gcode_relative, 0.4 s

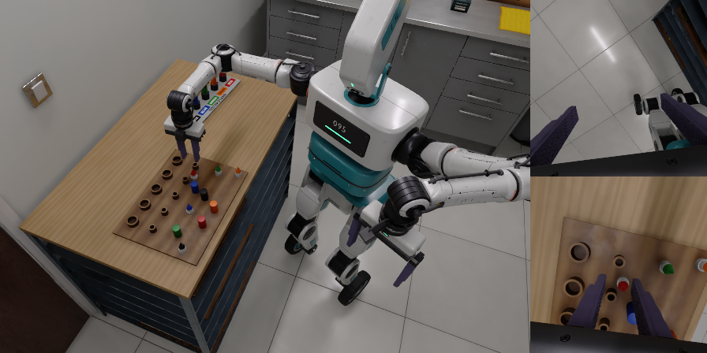R 434 -409 99, -1 -1 -100, -51 86 0, 39. L 388 327 309, 0 0 -100, 0 -100 0, 128. Base. Camera 865 448 1129, -43 -46 -78, -74 67 1

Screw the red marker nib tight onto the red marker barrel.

T1 G91 G1 X13.1 Y20.8 Z-20.9 A0.1 B-0.3 C-5.4 S39.5
